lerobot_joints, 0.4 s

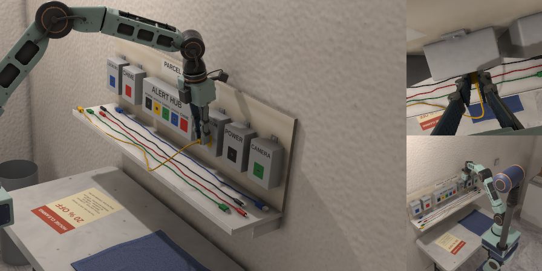R joints 5 35 -24 73 20 64 -30, 627 -193 127, 21 0 -98, -1 -100 0, 15. Torso joints 409. Base. Camera -378 -1409 835, 58 70 -41, 79 -61 7
{"j1.pos": 4.8, "j2.pos": 35.2, "j3.pos": -24.0, "j4.pos": 72.8, "j5.pos": 20.2, "j6.pos": 64.3, "j7.pos": -30.0, "grip.pos": 11, "t1.pos": 408.6, "forward.pos": 0.0, "left.pos": 0.0, "turn_left.pos": 0.0}

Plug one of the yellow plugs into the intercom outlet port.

{"j1.pos": 5.3, "j2.pos": 37.1, "j3.pos": -23.5, "j4.pos": 70.0, "j5.pos": 21.0, "j6.pos": 63.8, "j7.pos": -29.7, "grip.pos": 0, "t1.pos": 408.6, "forward.pos": -0.1, "left.pos": 0.0, "turn_left.pos": 0.0}
